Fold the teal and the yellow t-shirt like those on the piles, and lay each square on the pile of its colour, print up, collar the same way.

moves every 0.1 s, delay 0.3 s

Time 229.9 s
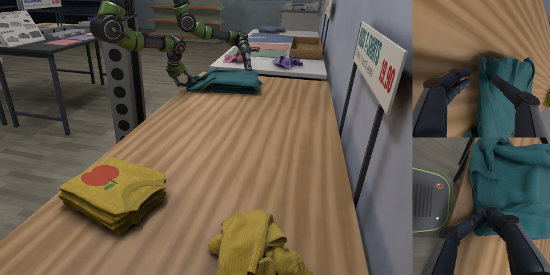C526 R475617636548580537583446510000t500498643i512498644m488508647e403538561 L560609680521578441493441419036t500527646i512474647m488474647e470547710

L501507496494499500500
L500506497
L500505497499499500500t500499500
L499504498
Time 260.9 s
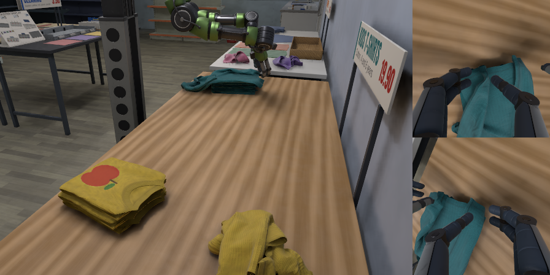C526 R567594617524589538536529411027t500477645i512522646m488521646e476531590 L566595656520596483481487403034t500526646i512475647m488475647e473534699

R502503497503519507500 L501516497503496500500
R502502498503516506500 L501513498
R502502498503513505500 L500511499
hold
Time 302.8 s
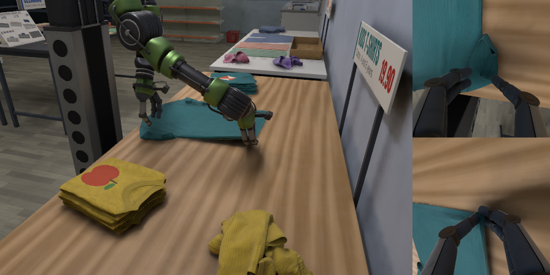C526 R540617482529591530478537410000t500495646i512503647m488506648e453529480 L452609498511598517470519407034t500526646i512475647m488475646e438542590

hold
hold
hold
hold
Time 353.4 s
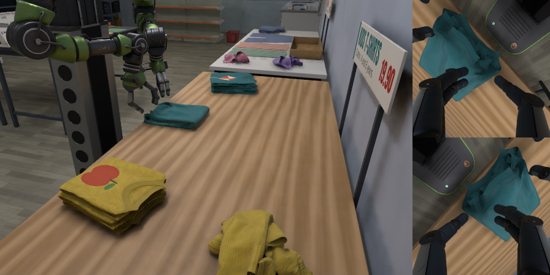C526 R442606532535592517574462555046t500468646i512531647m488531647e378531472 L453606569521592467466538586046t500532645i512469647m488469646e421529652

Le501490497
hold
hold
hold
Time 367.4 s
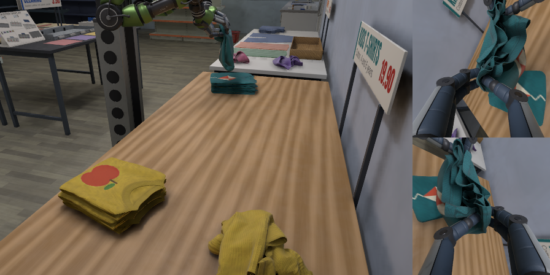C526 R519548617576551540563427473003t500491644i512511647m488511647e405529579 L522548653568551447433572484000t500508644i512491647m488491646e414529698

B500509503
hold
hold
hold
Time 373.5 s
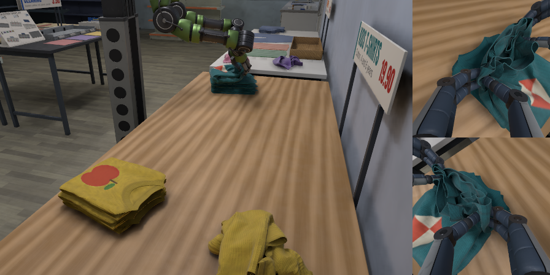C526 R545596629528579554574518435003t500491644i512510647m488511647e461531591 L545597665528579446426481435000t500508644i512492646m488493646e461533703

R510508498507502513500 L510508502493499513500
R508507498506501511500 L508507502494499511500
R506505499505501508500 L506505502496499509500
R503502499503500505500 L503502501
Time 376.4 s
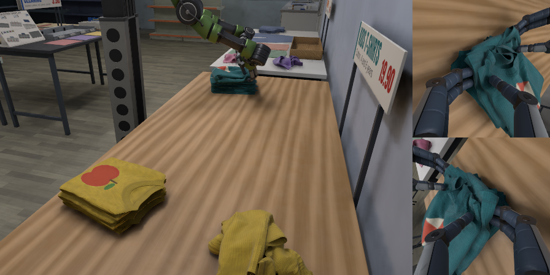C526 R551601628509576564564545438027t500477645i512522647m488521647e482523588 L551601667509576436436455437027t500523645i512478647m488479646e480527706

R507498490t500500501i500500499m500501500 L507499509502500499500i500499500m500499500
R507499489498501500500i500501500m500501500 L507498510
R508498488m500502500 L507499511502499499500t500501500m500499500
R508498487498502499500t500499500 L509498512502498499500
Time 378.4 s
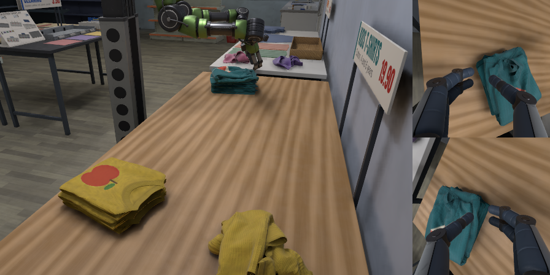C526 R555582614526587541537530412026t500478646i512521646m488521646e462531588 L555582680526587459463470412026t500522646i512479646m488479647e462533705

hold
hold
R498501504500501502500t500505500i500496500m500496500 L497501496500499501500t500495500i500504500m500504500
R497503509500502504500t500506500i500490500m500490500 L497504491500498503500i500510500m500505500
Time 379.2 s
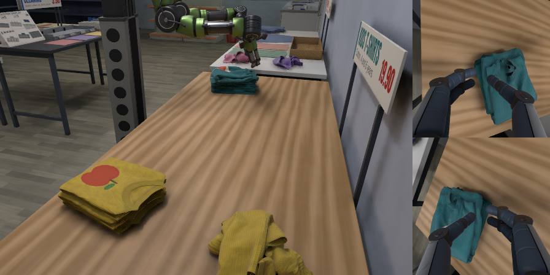C526 R554583617525588540532531411014t500483646i512514647m488514647e461532589 L554583678525588460467469411016t500517646i512486647m488483647e460533704

R497514526502507512500t500503499i500498499m500498499 L494513474498493512500t500490496i500508497m500507497
R496514526502507512500t500508497i500494498m500494498 L494514475498493511500t500497498i500502499m500502499
R496515525502507511500t500512494i500491496m500491496 L494515476498493511500t500493498i500505499m500505499
R496517524502506510500t500498501i500501501m500501501 L495517477499494510500t500491496i500507498m500508498
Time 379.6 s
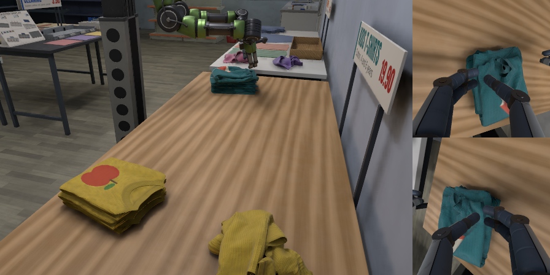C526 R553587625517590540522536409000t500492643i512509645m488509645e462531591 L552587670516590460478464409005t500511644i512489646m488488646e461533703

R497520520501505507500t500500501i500499500m500499500 L496520481499496507500
R498523515t500491505i500505503m500505503 L497523486t500508503i500495502m500496502
R499521507500501501500 L498522493t500509504
R499517501500500499500 L499518498500500499500i500495502
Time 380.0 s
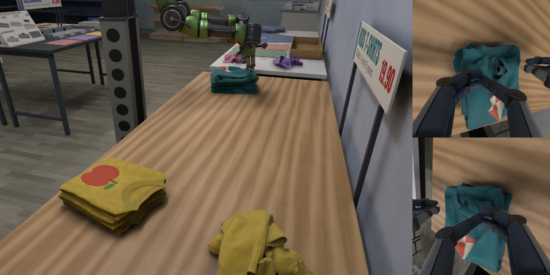C526 R552593633508591541511540409000t500494642i512507644m488507644e465530592 L551593662508591460489461409000t500503641i512495644m488494644e463532702

R499510498 L499510501m500498501
R499505498
hold
hold
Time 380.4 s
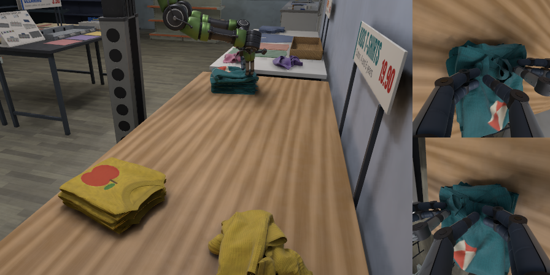C526 R552599635508591541510540409006t500488646i512510647m488510646e466530593 L551599660508591459490460409005t500511645i512489646m488489646e464532701

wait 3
R499502500 L499502500
R499504500 L500504501
R500504498 L501504502
R501502496 L502503504
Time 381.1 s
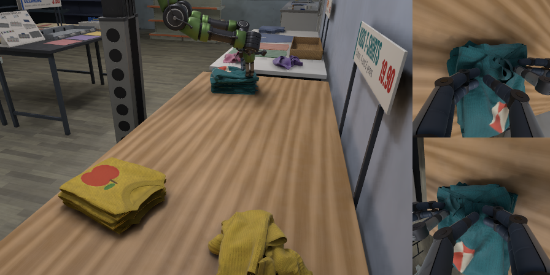C526 R552600634509591541510540409006t500488646i512510647m488510646e467530593 L551600661508591459490460409005t500512645i512489646m488489647e464532701

R502501493 L503501506
R503500492 L504500508
R503500491 L504500508
R503500492 L504500508
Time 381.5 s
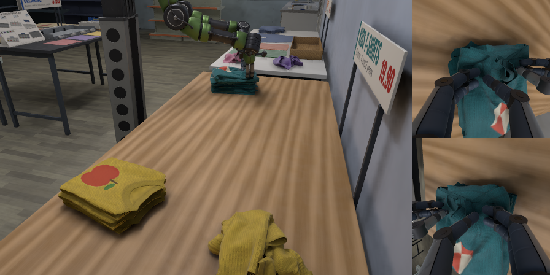C526 R553601633509591541510540409006t500488646i512510647m488510646e467530592 L551601662508591459490460409005t500512645i512489646m488489647e466532702

R502500492 L504501508
R502500493 L504500507m500499500
R501500494 L503500506
R501500495 L502500504
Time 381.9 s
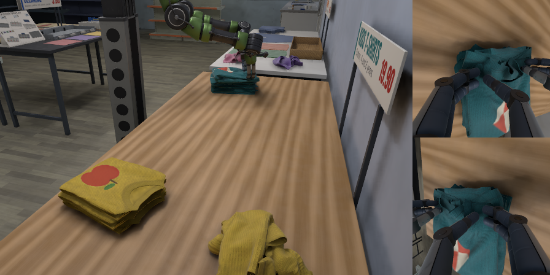C526 R554601631509591541510540409006t500488646i512510647m488510646e469529592 L553601664508591459490460409005t500512645i512489646m488490646e467531702

L501500503
Rm500501501
hold
Lm500498501
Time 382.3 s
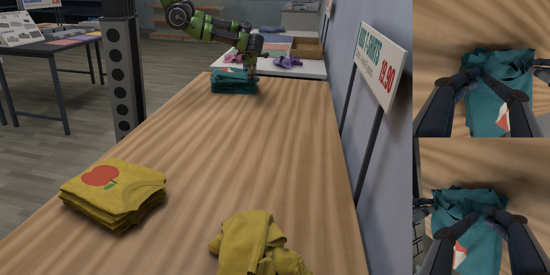C526 R554601629508591541510540409006t500488646i512510647m488510646e470529591 L554601666508591459490460409005t500512645i512489646m488490646e469531702

Rm500502500
hold
Rt500498500i500502500m500504500 L499499500t500503500i500497500m500496500
R499494500t500490500i500511500m500513500 L499494500t500511500i500489500m500487500
R499487499t500482500i500519500m500524500 L499487501t500519500i500481500m500476499
R499477497500500498500t500476500i500525500m500534498 L498477503500500498500t500524500i500475500m500466498
R497469495499500497500t500477500i500524500m500530498 L497469505500499497500t500522500i500477500m500467497
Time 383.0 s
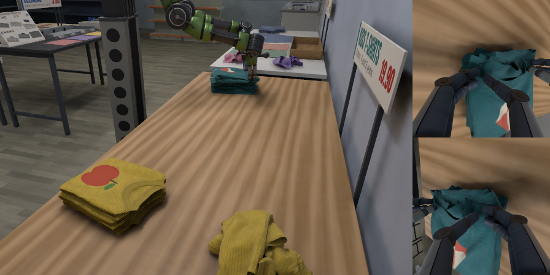C526 R555601629509591541510540409008t500486646i512511647m488512646e470529591 L554601666508591459490460409009t500513645i512488646m488487647e469531702

R493465491498501495500m500513500 L494465509502499495500m500486500
R489465487496501494500m500501501 L491464513504498494500m500500501
R484466484495502493500 L487465514505498492500t500503500
R482466484495502492500 L483466514505498492500
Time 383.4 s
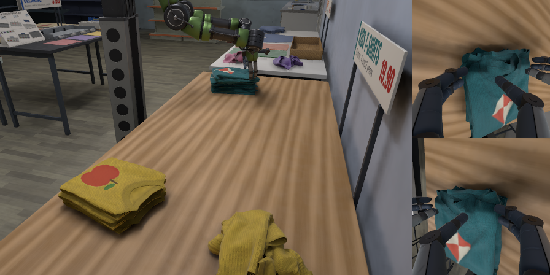C526 R555594628510591540511539409064t500460646i512538647m488546645e465530591 L554594667510591460489461409065t500539646i512462647m488453645e464532703

R478467487495502492500 L479468511505498492500
R475469491496502492500m500499500 L475469508505498492500m500501500
R476474494496501493500 L476474505504499493500
R479480497497501495500 L478480503502499495500
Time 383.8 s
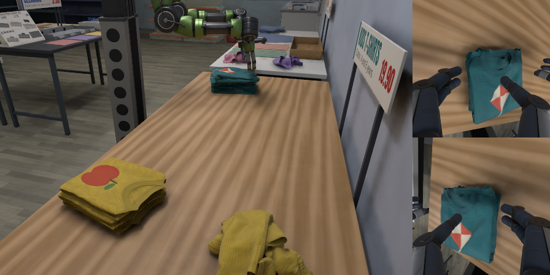C526 R550583623519592535512533406070t500456646i512543647m488544647e454533591 L550583672519592465488467406070t500544646i512458646m488456646e454534702

R485488499 L485488502501500497500
R492494500 L492494501
R497498500500500499500
hold
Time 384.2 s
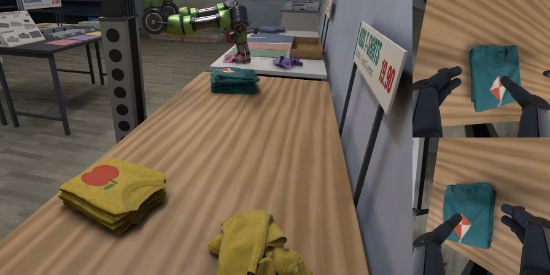C526 R543575621526591531513528405070t500456646i512543647m488543647e444534591 L543575674526591469487471405070t500544646i512458646m488456646e444534702

hold
hold
B500498499
B499492497
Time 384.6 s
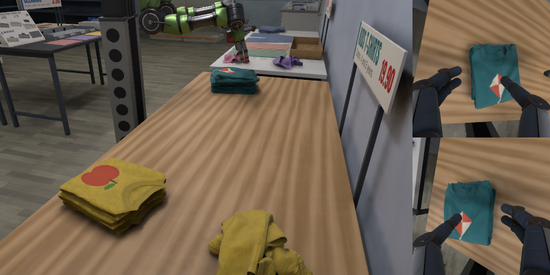C526 R542574621527591530513528405070t500456646i512543647m488543647e443534591 L542574674527591469487472405070t500544646i512458646m488456646e443534702

B498481492
B496469487
B495459483
B493450479
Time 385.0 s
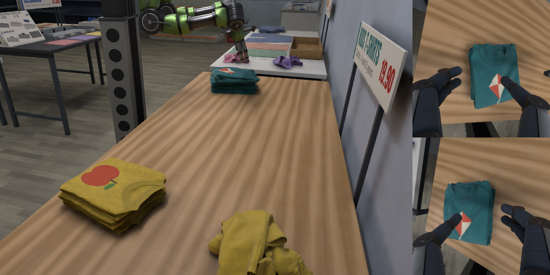C526 R542574619527591530512528405070t500456646i512543647m488543647e442534588 L542574672527591469486471405070t500544646i512458646m488456646e443534698

B492442476
B491437474
B491435473
B491434472
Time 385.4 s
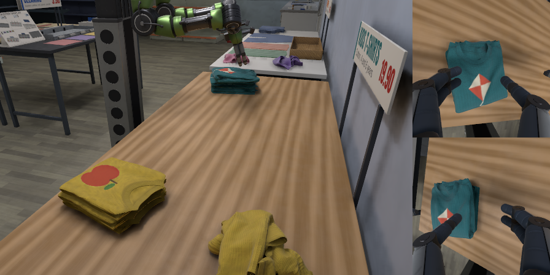C526 R536574594529591529507528404070t500456646i512543647m488543647e434534567 L539574647525591468481472406070t500544646i512458646m488456646e442534677

B491435472
B492439474
B493444476
B494451480
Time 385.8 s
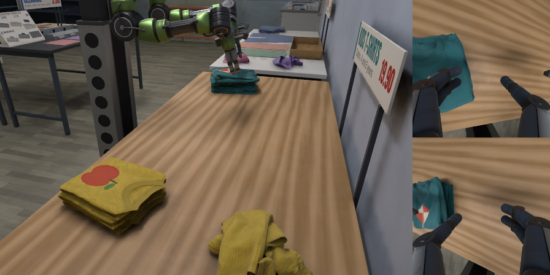C526 R526574558531591527500528404070t500456646i512543647m488543647e422534539 L533574611522591466474472408070t500544646i512458646m488456646e439534648

B495460483
B496471488
B497482492
B499492497
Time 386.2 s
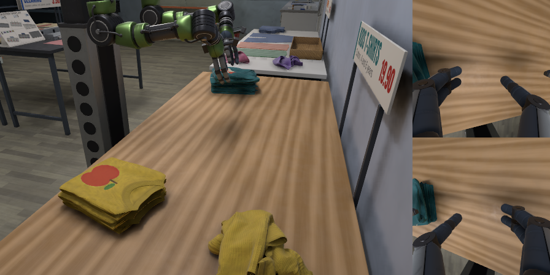C526 R515574528533591525493529404070t500456646i512543647m488543647e412534519 L526574580520591465468472409070t500544646i512458646m488456646e435534627

B500495499
B501491500
B501482500
B501474500
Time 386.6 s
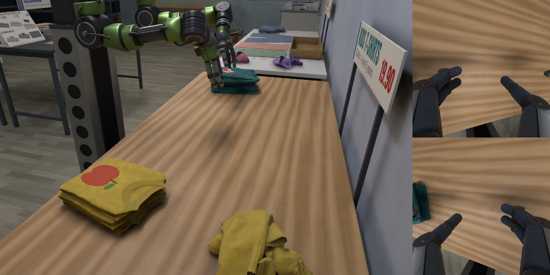C526 R512574521533591524491528404070t500456646i512543647m488543647e409534514 L523574572520591464466472410070t500544646i512458646m488456646e433534621

B501466500
B502460500
B502455500
B502450500
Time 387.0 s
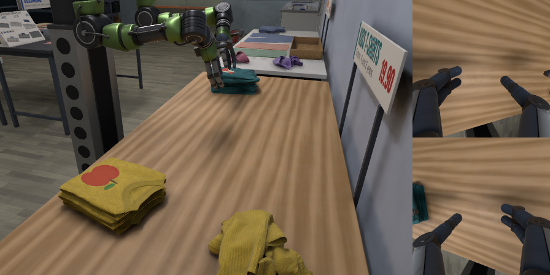C526 R510574514533591523491528404070t500456646i512543647m488543647e406534505 L522574566519591464466471410070t500544646i512458646m488456646e431534612

B502445500
B503440501
B503436500
B503433500
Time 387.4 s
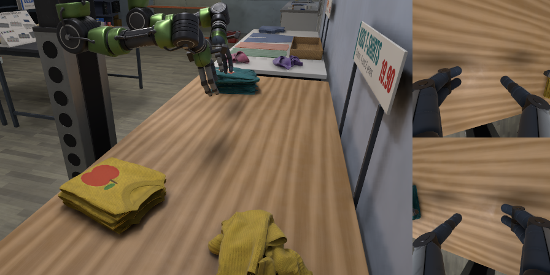C526 R506574494533591524491528404070t500456646i512543647m488543647e402534485 L517574546519591464466472410070t500544646i512458646m488456646e426534592

B503431500
B503430500
B503429500
B503429500
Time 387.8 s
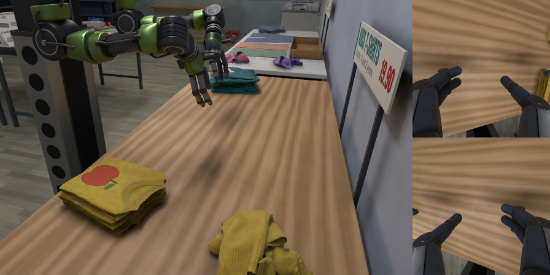C526 R499574468533591524491528404070t500456646i512543647m488543647e395534458 L511574520519591464466472410070t500544646i512458646m488456646e420534565

B503429500
B503431500
B503433500
B503436500
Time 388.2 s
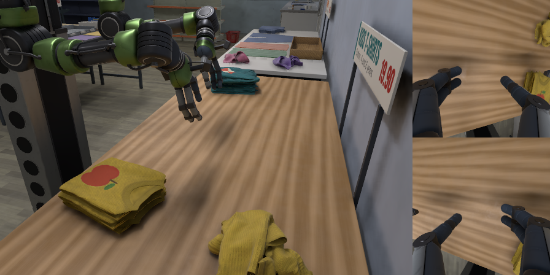C526 R492574439533591524491528404070t500456646i512543647m488543647e388534429 L504574491519591464466472410070t500544646i512458646m488456646e413534537

B503440500
B503445500
B502450500
B502455500
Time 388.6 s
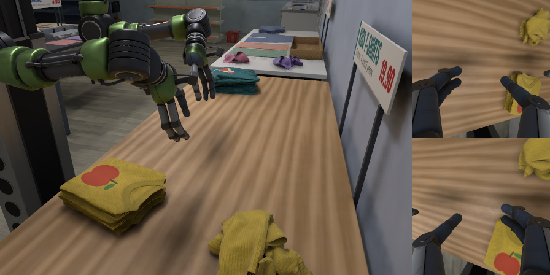C526 R486574412533591524491528404070t500456646i512543647m488543647e382534403 L498574464519591464466472410070t500544646i512458646m488456646e407534510

B502461500
B502468500
B501475500
B500482500
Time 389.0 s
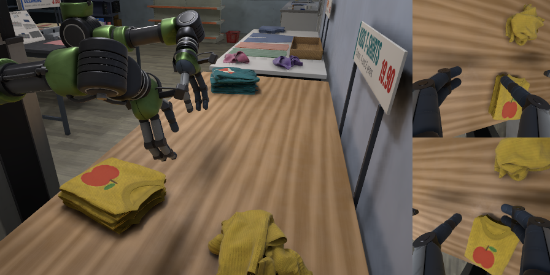C526 R481574392533591524491528404070t500456646i512543647m488543647e378534384 L493574444519591464466472410070t500544646i512458646m488456646e403534492

B500489500
hold
hold
hold
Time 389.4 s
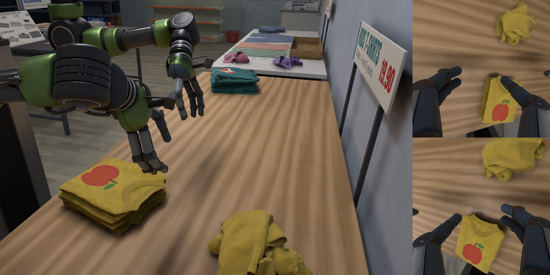C526 R479574383533591524491528404070t500456646i512543647m488543647e376534376 L491574434519591464466472410070t500544646i512458646m488456646e400534484

hold
hold
hold
R503500493499500499500 L504500493500500498500
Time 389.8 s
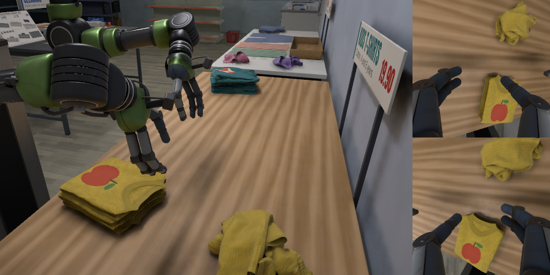C526 R479574383533591524491528404070t500456646i512543647m488543647e376534376 L491574435519591464466472410070t500544646i512458646m488456646e401534484

R509500487499500497500 L510500486500501497500
R517501478498501495500 L519501476500502495500
R524502471497501493500 L525501468500502493500
R527503466496501493500 L529502462499502491500
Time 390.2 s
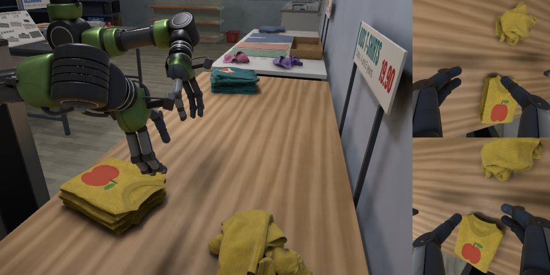C526 R480574382534591523492528404070t500456646i512543647m488543647e377534376 L491574434520591464466472410070t500544646i512458646m488456646e402534483

R529502464496501492500 L531502460499502490500
R528502463496501492500 L531502459499502490500
R528501464496501492500 L530502460499503491500
R528501464495501492500 L530502460499503491500
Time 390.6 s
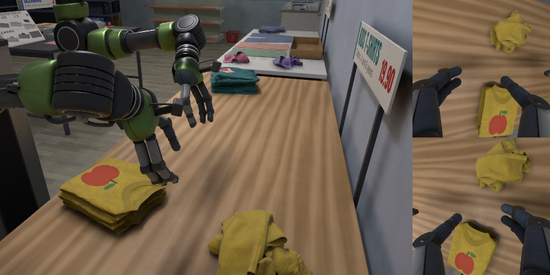C526 R488575373540589520493525404070t500456646i512543647m488543647e384533373 L500575423526589463462475411070t500544646i512458646m488456646e410534481

R529502464495501492500 L531502460499503491500
R529502464495501492500 L531502460499502490500
R528502464496501492500 L530501461500502491500
R524501469496501493500 L526501467500502492500
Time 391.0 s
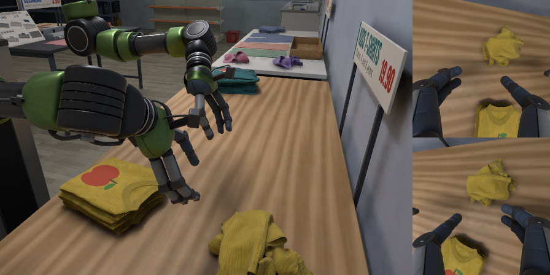C526 R498576361548586516494522403070t500456646i512543647m488543647e391532369 L511576410534586462457478412070t500544646i512458646m488456646e420532477

R518501476497501494500 L520500474500502494500
R510500486 L511500484499501496500
hold
R500499499
